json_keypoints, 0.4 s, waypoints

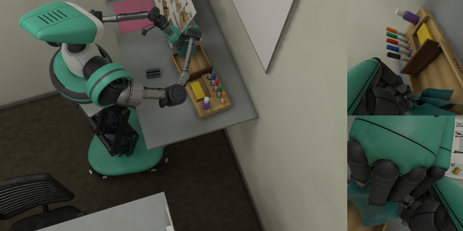R 569 -78 154, 25 -12 -96, 31 95 -4, 0, tips 16 51 121, 23 60 127, 5 39 120, -13 47 122, -27 49 109. L 494 -51 156, 42 -16 -89, 14 98 -11, 0, tips 12 -40 123, 21 -50 126, 2 -52 127, -12 -47 122, -27 -49 109. Base. Camera -180 -951 1761, 22 34 -92, 78 -62 -4
{"right": {"points": [539.3, -63.9, 268.8, 566.3, -87.9, 154.0, 572.4, -68.9, 153.2], "thumb": [15.6, 51.2, 121.2], "index": [22.5, 59.9, 127.2], "middle": [5.1, 39.2, 119.7], "ring": [-12.7, 46.9, 121.8], "little": [-27.2, 48.6, 109.2]}, "left": {"points": [443.4, -31.8, 263.2, 495.4, -41.5, 154.9, 492.5, -61.2, 157.2], "thumb": [11.6, -40.0, 123.4], "index": [21.3, -50.4, 125.7], "middle": [2.0, -51.9, 126.9], "ring": [-12.5, -47.4, 121.8], "little": [-27.2, -49.1, 109.4]}, "base": [0.0, 0.0, 0.000]}

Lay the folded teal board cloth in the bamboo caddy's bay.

{"right": {"points": [520.5, -120.2, 173.3, 547.9, -144.2, 58.5, 553.9, -125.1, 57.7], "thumb": [21.3, 81.0, 100.6], "index": [19.2, 29.8, 113.1], "middle": [4.9, 37.5, 119.1], "ring": [-12.7, 46.8, 121.8]}, "left": {"points": [424.3, -87.9, 167.6, 477.0, -97.4, 59.8, 474.1, -117.0, 61.9], "thumb": [20.4, -79.7, 99.8], "index": [18.3, -25.6, 112.6], "middle": [5.3, -36.8, 118.4], "ring": [-12.4, -47.7, 121.7], "little": [-27.1, -49.1, 109.4]}, "base": [0.0, 0.1, 0.000]}
